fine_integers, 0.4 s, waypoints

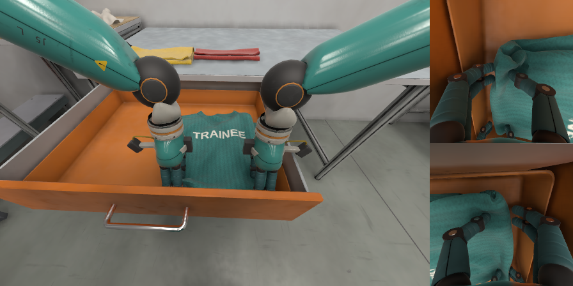R 350 -103 43, -16 1 -99, -99 3 16, 36, tips 0 -27 145, 12 26 146, -12 26 147. L 355 87 46, -17 0 -99, 98 -2 -17, 21, tips 0 20 145, 12 -18 146, -12 -18 146. Base. Head 0 49. Camera 186 0 380, 66 0 -75, 0 -100 0
35030,-10265,4349,21054,-21761,-1845,3581,0,-2722,14515,1151,2570,14642,-1151,2569,14668,35500,8727,4637,-21574,-21096,1918,2089,0,2005,14483,1151,-1800,14592,-1152,-1789,14568,0,0,0,-3,8486

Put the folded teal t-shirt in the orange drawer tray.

34496,-10264,5346,20700,-21566,-2353,3610,0,-2777,14511,1151,2670,14626,-1151,2694,14656,35136,8776,5541,-21275,-20829,2310,2175,0,2047,14484,1151,-1773,14593,-1152,-1857,14623,2,-23,0,-3,8480
